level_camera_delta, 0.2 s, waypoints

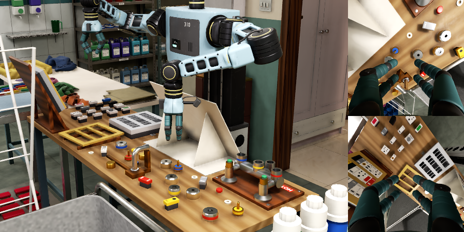R -362 329 1990, 0 100 0, 99 0 -16, 27, tips 19 -22 131, 19 22 131, -19 22 131, -19 -22 131. L -4 528 1437, 0 100 -1, -7 -1 -100, 32, tips 19 24 131, 19 -24 131, -19 -24 131, -19 24 131. Base. Camera 684, 0 31 95, 100 1 0

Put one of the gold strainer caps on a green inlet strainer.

R499500500500500500500t500500500i500500500m500500500r500500500 L460502553501492501499i500500500m500500500r500500500 B500500500
